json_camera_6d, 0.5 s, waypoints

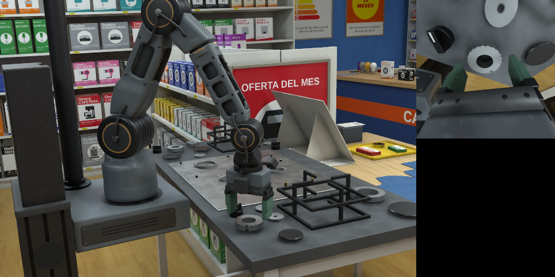R 100 174 1121, 4 97 22, 86 8 -51, 83. Base. Camera 470, -5 -97 -22
{"arm": {"position": [0.100, 0.174, 1.121], "rotation": [0.514, -0.213, 0.831, 0.857, 0.078, -0.510], "gripper": 0.083}, "base": [0.000, 0.000, 0.000]}

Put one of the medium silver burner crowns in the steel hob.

{"arm": {"position": [0.100, 0.202, 1.128], "rotation": [0.514, -0.213, 0.831, 0.857, 0.078, -0.510], "gripper": 0.083}, "base": [0.000, 0.000, 0.000]}
